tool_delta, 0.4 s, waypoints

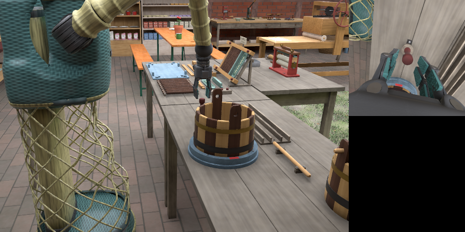R 144 503 1618, 0 100 0, 98 0 18, 50. Base. Camera 666, 0 36 93, 100 -1 0

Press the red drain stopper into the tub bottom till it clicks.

R501503533500500500500 B500500500
